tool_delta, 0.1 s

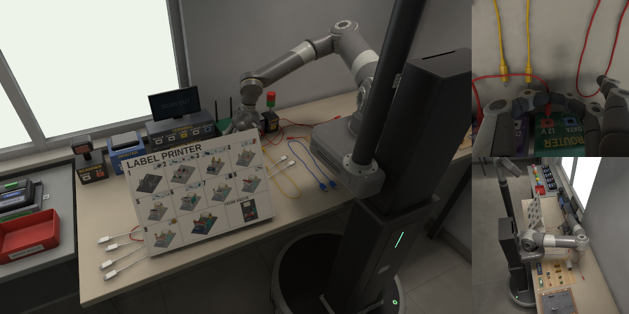R 11 790 1053, -13 99 -6, -89 -14 -43, 0, tips 0 -14 158, 30 95 176, 0 6 161, -30 95 176. Base. Camera 816, -1 63 78, 100 2 0

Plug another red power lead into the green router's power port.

R497500498500500500500t500506496i500500501m500492495r500500500 B500500500
